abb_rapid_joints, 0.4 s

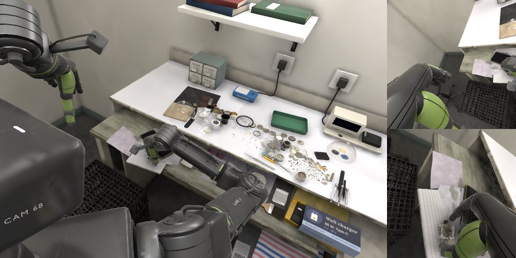R joints 43 49 -47 110 46 -71 31, 503 -210 837, -1 0 -100, 96 29 -1, 26, tips 15 19 124, 15 76 125, 6 44 73, -10 41 65, -21 39 59. L joints 137 12 -82 97 -79 99 -93, 359 -40 1223, 0 0 -100, -100 0 0, 96, tips 15 12 123, 21 -106 124, 4 -106 125, -13 -107 122, -28 -104 102. Torso joints 369. Camera -110 -171 1544, 71 -23 -67, -25 -97 7
T_ROB_R: MoveAbsJ [43.2,49.4,-47.0,110.4,46.1,-71.5,31.1], vmax, fine, tool0;
T_ROB_R: g_MoveTo 25.9;
T_ROB_R: Set_thumb [14.8,18.6,124.4];
T_ROB_R: Set_index [15.2,75.5,125.5];
T_ROB_R: Set_middle [5.9,43.5,73.3];
T_ROB_R: Set_ring [-9.9,40.6,64.9];
T_ROB_R: Set_little [-21.1,39.0,59.0];
T_ROB_L: MoveAbsJ [137.1,11.8,-82.1,97.1,-78.9,98.5,-93.2], vmax, fine, tool0;
T_ROB_L: g_MoveTo 96.0;
T_ROB_L: Set_thumb [15.0,12.0,123.1];
T_ROB_L: Set_index [21.1,-105.7,124.2];
T_ROB_L: Set_middle [4.0,-106.2,125.3];
T_ROB_L: Set_ring [-12.5,-106.9,121.5];
T_ROB_L: Set_little [-28.1,-104.4,102.2];
Set_torso [368.9];

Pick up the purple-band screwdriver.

T_ROB_R: MoveAbsJ [44.9,49.5,-46.3,111.2,47.6,-73.5,31.1], vmax, fine, tool0;
T_ROB_R: g_MoveTo 26.2;
T_ROB_R: Set_thumb [14.9,18.6,124.4];
T_ROB_R: Set_middle [5.8,43.7,73.7];
T_ROB_R: Set_ring [-9.9,40.6,66.0];
T_ROB_R: Set_little [-20.8,39.0,59.3];
